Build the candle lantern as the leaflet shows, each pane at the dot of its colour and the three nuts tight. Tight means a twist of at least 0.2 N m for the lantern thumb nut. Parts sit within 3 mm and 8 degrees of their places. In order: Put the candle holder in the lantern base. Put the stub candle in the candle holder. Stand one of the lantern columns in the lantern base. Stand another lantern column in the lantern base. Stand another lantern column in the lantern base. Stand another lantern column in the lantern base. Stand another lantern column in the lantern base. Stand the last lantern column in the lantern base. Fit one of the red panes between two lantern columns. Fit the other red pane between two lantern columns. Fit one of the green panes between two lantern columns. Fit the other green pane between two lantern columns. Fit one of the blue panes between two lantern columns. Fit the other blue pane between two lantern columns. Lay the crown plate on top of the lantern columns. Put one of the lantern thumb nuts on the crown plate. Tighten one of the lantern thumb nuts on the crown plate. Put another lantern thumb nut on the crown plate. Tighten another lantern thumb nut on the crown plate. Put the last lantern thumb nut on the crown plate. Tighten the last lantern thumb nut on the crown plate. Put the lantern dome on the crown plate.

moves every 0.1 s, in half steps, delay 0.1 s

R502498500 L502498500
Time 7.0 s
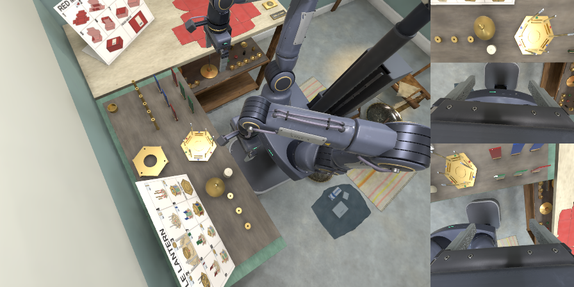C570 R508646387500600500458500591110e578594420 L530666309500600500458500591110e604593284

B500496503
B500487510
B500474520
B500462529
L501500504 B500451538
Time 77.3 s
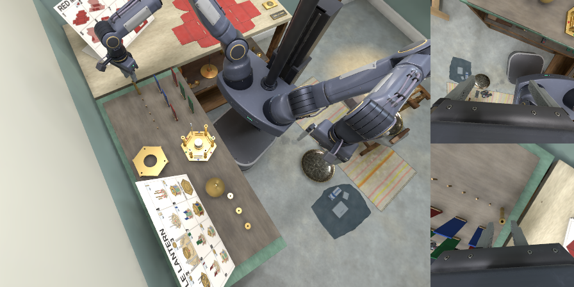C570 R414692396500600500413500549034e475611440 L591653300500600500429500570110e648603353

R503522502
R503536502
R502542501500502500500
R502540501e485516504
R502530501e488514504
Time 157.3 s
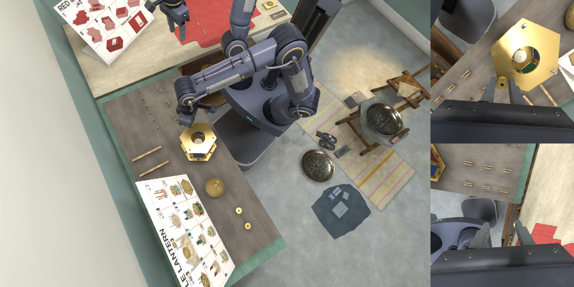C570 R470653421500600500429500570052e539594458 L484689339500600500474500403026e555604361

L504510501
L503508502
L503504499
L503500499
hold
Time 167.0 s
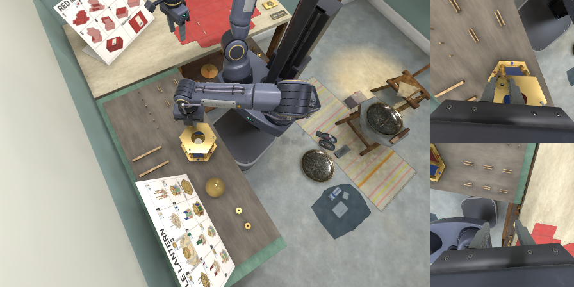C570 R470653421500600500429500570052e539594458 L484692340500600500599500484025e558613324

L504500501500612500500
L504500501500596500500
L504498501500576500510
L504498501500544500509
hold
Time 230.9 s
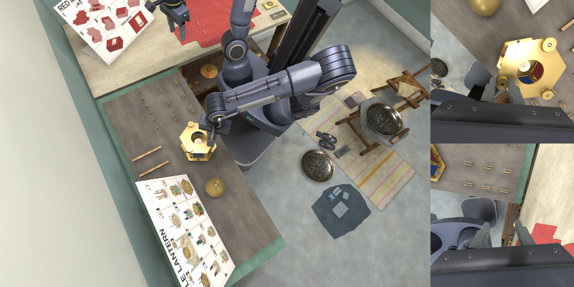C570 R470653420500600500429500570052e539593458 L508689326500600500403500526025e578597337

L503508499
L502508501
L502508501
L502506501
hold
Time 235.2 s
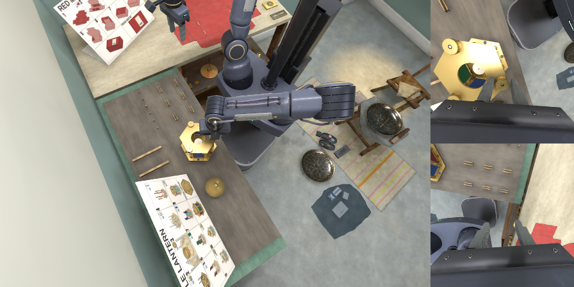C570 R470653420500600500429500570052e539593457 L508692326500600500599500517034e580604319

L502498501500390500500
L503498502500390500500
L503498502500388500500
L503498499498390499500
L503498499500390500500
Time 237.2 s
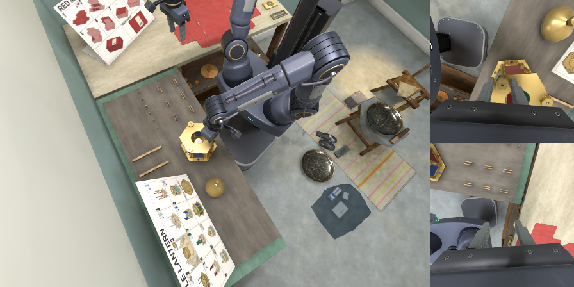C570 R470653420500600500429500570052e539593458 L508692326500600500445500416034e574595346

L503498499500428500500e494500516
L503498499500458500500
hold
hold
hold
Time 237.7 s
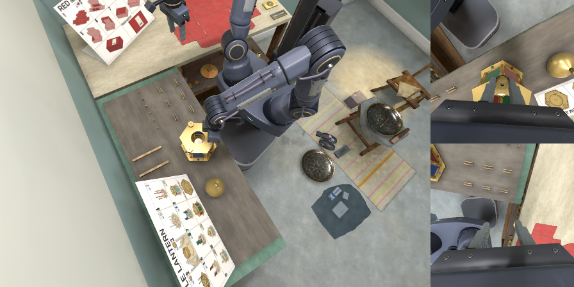C570 R470653420500600500429500570052e539593458 L508692326500600500496500400026e573595350

L503498502500500500500
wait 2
L503498502500526500500
L503498502500556500500
L503498502500586500500
L504498501500602500500
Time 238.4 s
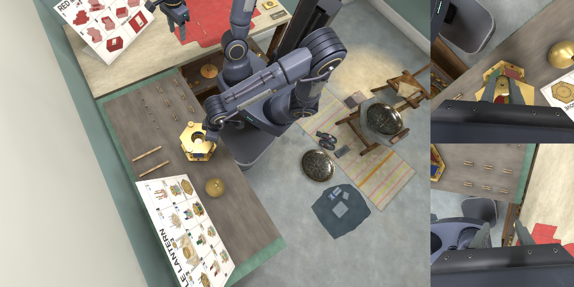C570 R470653420500600500429500570052e539593458 L508692326500600500472500404026e573595348

L504498501500610500500
L504498501500610500500
L504498501500612500500
L503498499500614500500
L503498499500610500500
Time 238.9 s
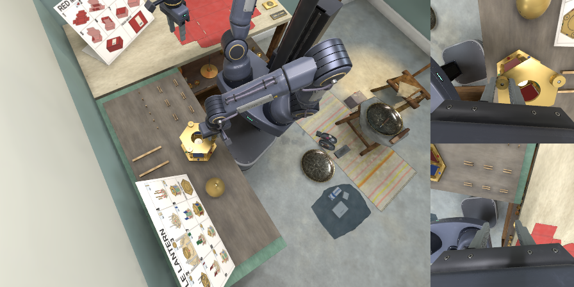C570 R470653420500600500429500570052e539593458 L508692326500600500405500470026e576596341

L503498499500612500500
L502498501500612500500
L502498501500612500500
L502498501500610500500
L502498501500610500500
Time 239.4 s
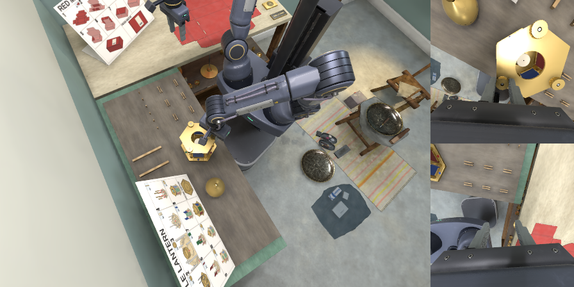C570 R470653420500600500429500570052e539593458 L508692326500600500422500563026e578598334

L502498501500612500500
L502498501500612500500
L502498501500612500500
L502498501500612500500
L502498501500612500500
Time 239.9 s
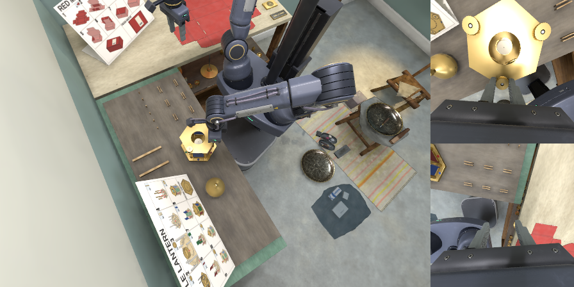C570 R470653420500600500429500570052e539593457 L508692326500600500510500599026e579600327

L502498501500612500500
L502498501500610500500
L502498501500610500500
L501498503500612500500
L501498503500612500500
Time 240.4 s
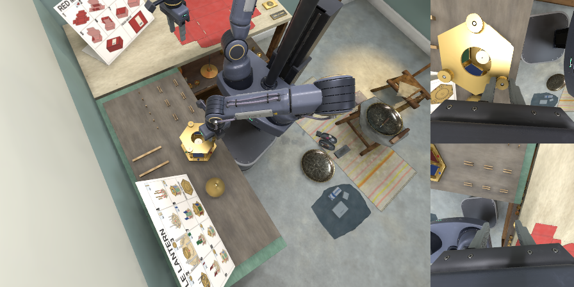C570 R470653420500600500429500570052e539593458 L508692326500600500589500546026e580603321

L502498504500612500500
L503498502502610501500
L503498502502612501500
L503498502500610500500
L503498502500594500500
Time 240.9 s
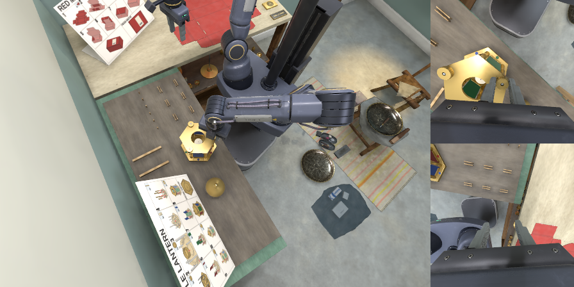C570 R470653420500600500429500570052e539593458 L508692326500600500587500451026e581606315

L503498502500574500510
L503498502500542500508
hold
L503498502501502498500
L502500501500496500500
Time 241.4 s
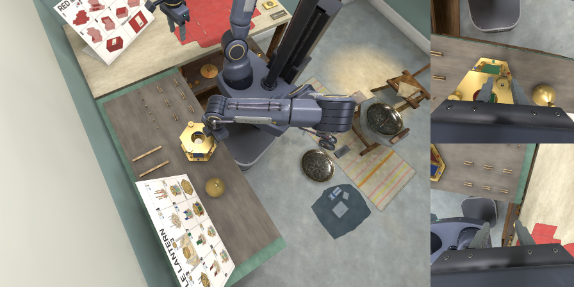C570 R470653420500600500429500570052e539593458 L508692326500600500557500418033e581609312

L502500501500472500500
L503500499500444500500
L502498501500416500500
L502498501500396500500
L502498501500384500500
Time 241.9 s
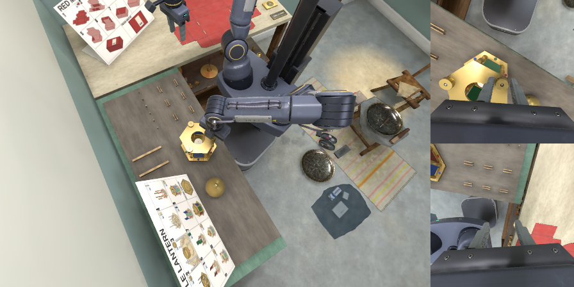C570 R470653420500600500429500570052e539593458 L508692326500600500587500451034e581607314

L502498501500384500500
L502498501500384500500
L503498499500384500500e498490521
L503500499500384500500
L502500501500384500500
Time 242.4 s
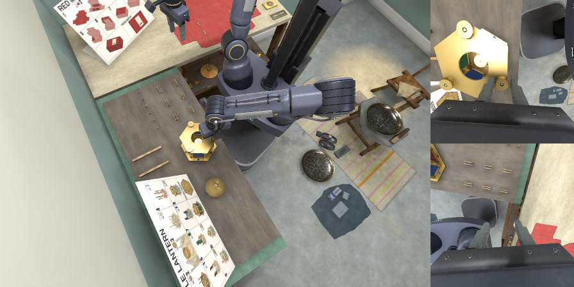C570 R470653420500600500429500570052e539593458 L508692326500600500586500550034e580603320

L502498501500386500500
L502498501500384500500
L502498501500384500500
L502498501500384500500
L502498501500386500500
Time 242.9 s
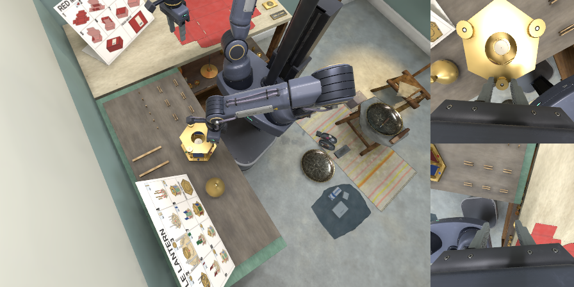C570 R470653420500600500429500570052e539594458 L508692326500600500501500600034e579600327

L502498501500384500500
L503498499500384500500
L503498499500384500500
L503500502500384500500
L503500502500384500500
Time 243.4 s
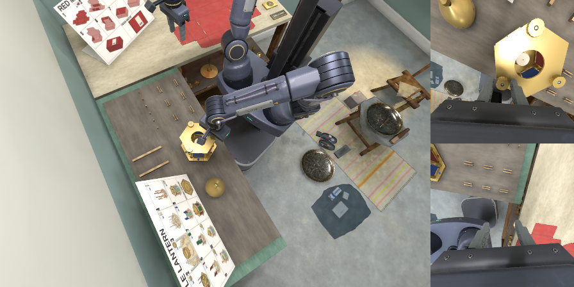C570 R470653420500600500429500570052e539594458 L508692326500600500415500552034e578598333

L503500502500384500500
L502498501500386500500
L502498501500384500500
L502498501500384500500
L502498501500382500500
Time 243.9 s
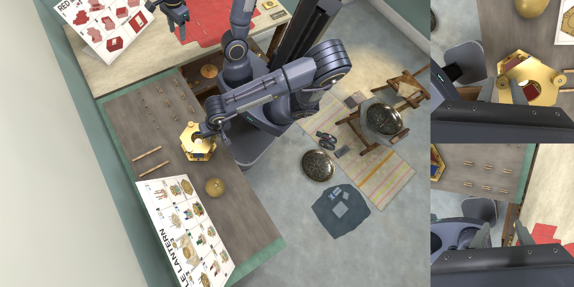C570 R470653420500600500429500570052e539594458 L508692326500600500411500454034e576596341

L503498499500386500466
L503500499499402502500
L503500499500422500500
L502498501500458500500
L502498501500484500500
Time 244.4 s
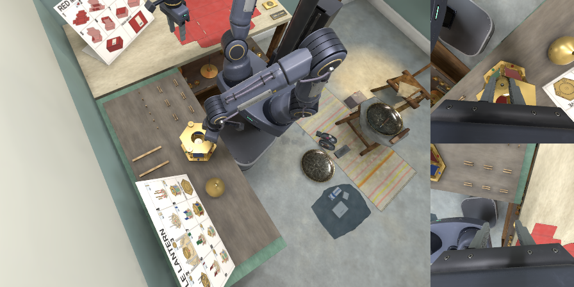C570 R470653420500600500429500570052e539594458 L508692326500600500476500403026e573596348

hold
hold
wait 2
L502498501500528500500
L502498501500560500500
L502498501500588500500
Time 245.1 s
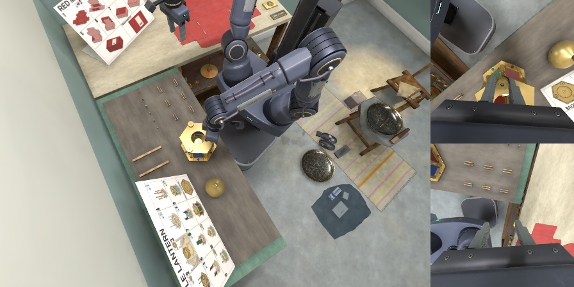C570 R470653420500600500429500570052e539594458 L508692326500600500473500404026e573596348

L502498501500604500500
L503498502500614500500
L503498502500616500500
L503498502500616500500
L503498502500616500500
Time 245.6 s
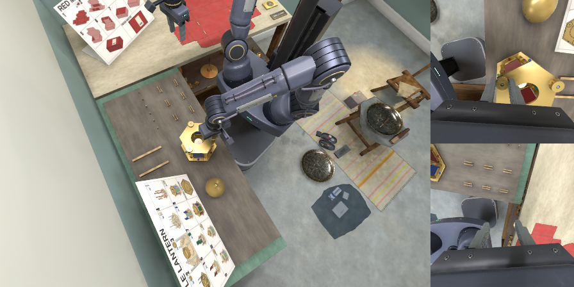C570 R470653420500600500429500570052e539594457 L508692326500600500407500462026e576596341

L503498502500616500500
L503498502500614500500
L503498502501616498500
L503498502501616498500
L503498502501614498500
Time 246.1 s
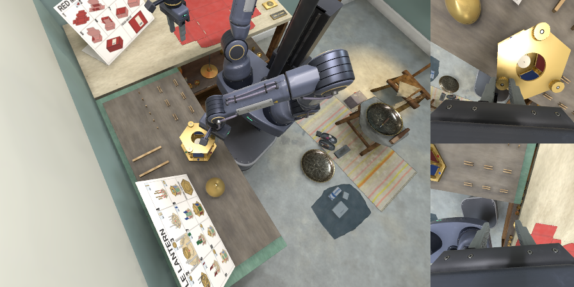C570 R470653420500600500429500570052e539594458 L508692326500600499421500561026e578598334

L503498502500616500500
L503498502500618500500
L503498502500618500500
L503498502501616498500
L503498502501616498500
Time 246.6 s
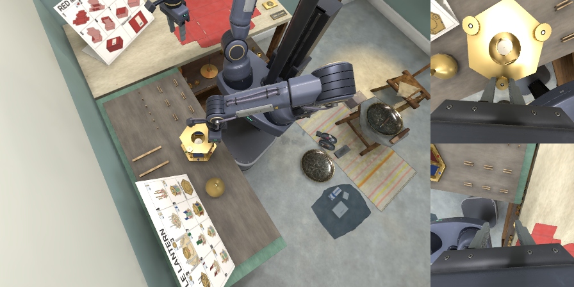C570 R470653420500600500429500570052e539594458 L508692326500600500511500599026e579600327

L503498502500614500500
L503498502500618500500
L503498502500614500500
L503498502500616500500
L503498502500616500500e502518468
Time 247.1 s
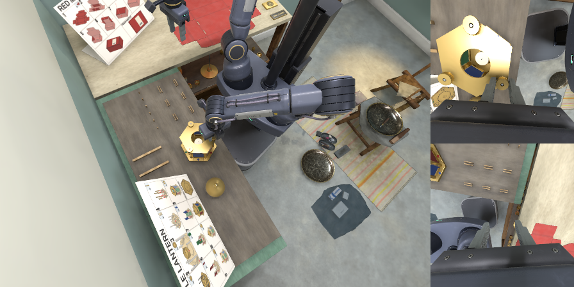C570 R470653420500600500429500570052e539594458 L508692326500600500591500541026e580603321

L503498502500614500500
L503498502500618500500
L503498502500614500500
L502498501500596500500
L502498501501578498510
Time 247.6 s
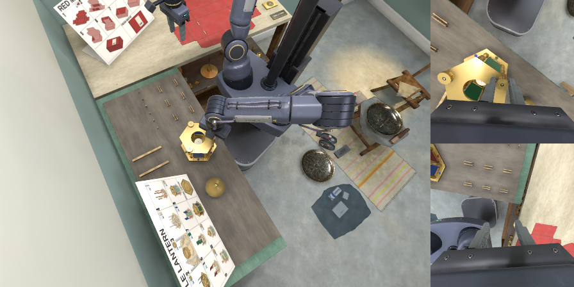C570 R470653420500600500429500570052e539593458 L508692326500600500583500444026e581607313

L502498501500544500509
L502498501500516500500
hold
hold
L502500501500500500500
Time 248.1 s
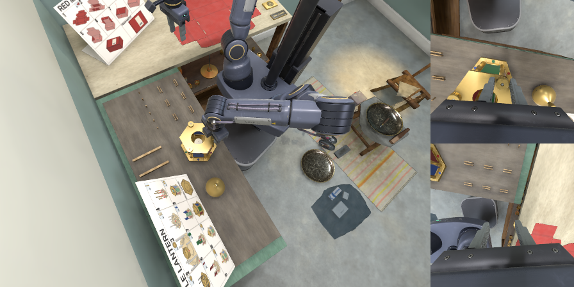C570 R470653420500600500429500570052e539593458 L508692326500600500557500418036e581609311

L503500499500496500500
L503500499500474500500
L503498502500446500500
L503498502500416500500
L502498501500398500500
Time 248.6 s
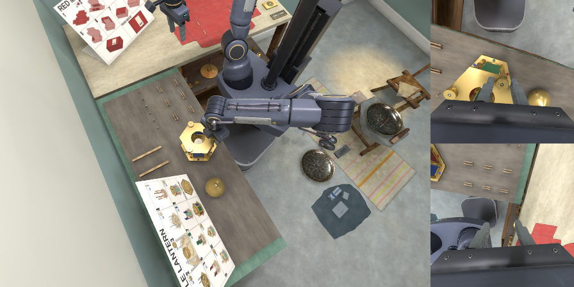C570 R470653420500600500429500570052e539593458 L508692326500600500572500430035e581608312

L502498501500390500500
L502498501500386500500
L502498501500386500500
L502498501500388500500
L502498501500388500500
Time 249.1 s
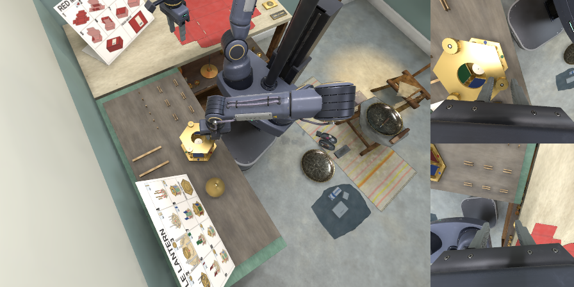C570 R470653420500600500429500570052e539593458 L508692326500600500598500519035e581604319

L502498501500386500500
L502498501500386500500
L503498499500388500500
L503498499500388500500
L502500501500390500466
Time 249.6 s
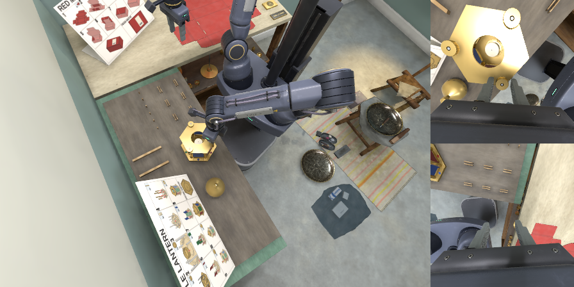C570 R470653420500600500429500570052e539593458 L508692326500600500537500593035e579601325

L502500501500404500500
L502498501500424500500
L503498499500458500500
hold
hold
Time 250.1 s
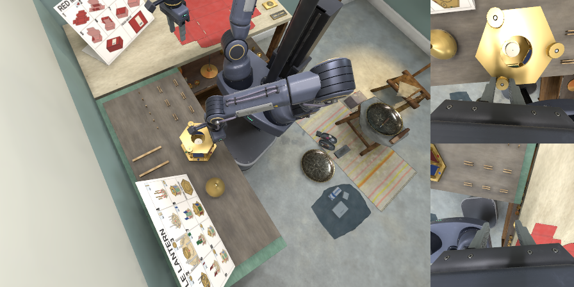C570 R470653420500600500429500570052e539593458 L508692326500600500464500593025e578599330

hold
hold
hold
L503498502500526500500
L503498502500556500500
L503498502500586500500
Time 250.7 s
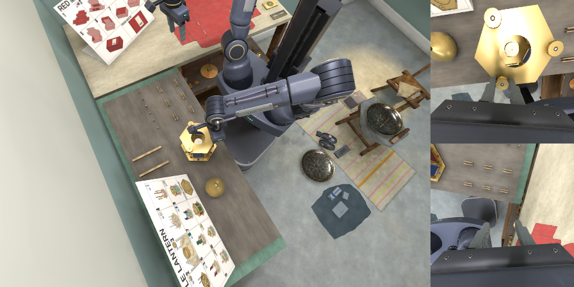C570 R470653420500600500429500570052e539593458 L508692326500600500475500597025e579599330

L503500502500604500500
L503500502500610500500
L503500502500614500500
L503500502500614500500
L503498502500614500500
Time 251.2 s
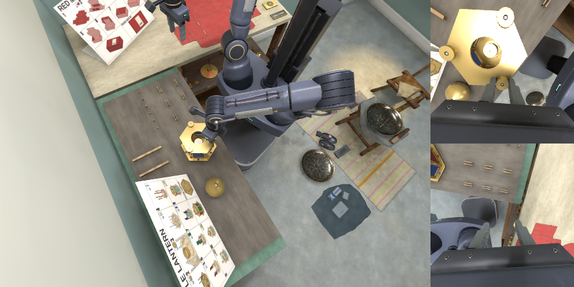C570 R470653420500600500429500570052e539593458 L508692326500600500562500578025e580601324

L503498502500612500500
L503500502500612500500
L503500502500614500500
L503500502500614500500
L503500502500614500500
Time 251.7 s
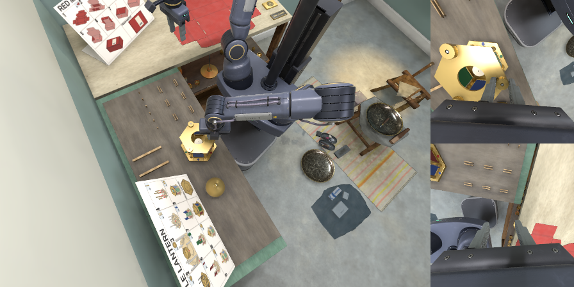C570 R470653420500600500429500570052e539593458 L508692326500600500599500489025e581605318

L503498502500610500500e502522468
L503498502500596500500
L503498502500574500510
L503498502500544500509
hold
